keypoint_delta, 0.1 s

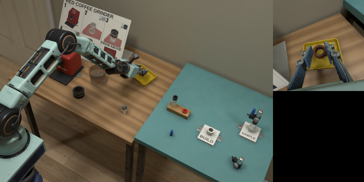R 84 1330 1298, 50 63 59, 76 -1 -65, 38. Base. Camera 2177, 3 76 65, 100 -4 0

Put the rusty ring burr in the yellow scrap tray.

R502518499529500476471500525
